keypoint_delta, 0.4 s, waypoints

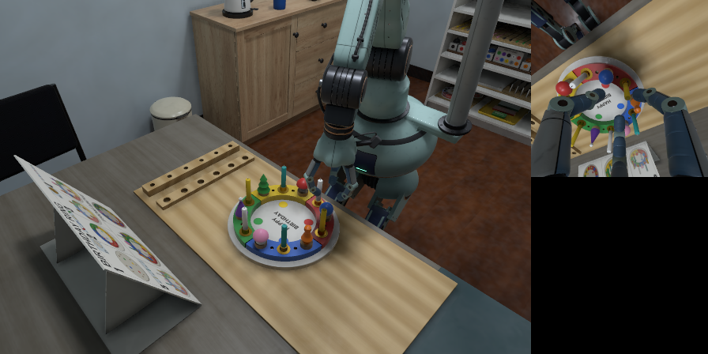R 148 574 667, 0 100 -1, -29 -1 -96, 45, tips 0 -32 147, 26 15 147, -26 15 147. Base. Camera 744, 0 63 78, 100 0 0

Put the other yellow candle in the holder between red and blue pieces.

R530432559508499525493500477t500489499i511507499m489506499
